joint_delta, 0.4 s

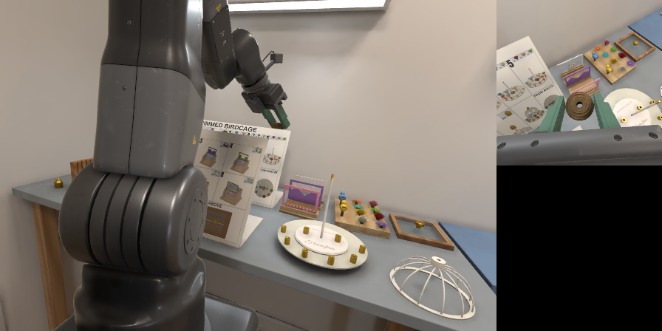R joints -10 13 110 -60 35 -92, 550 -57 1110, 60 -39 -69, -55 -83 0, 42. Torso joints 449. Base. Camera -157 -173 1162, 93 26 -25, 29 -95 9

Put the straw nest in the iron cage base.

R554519528461559633497 B500500500
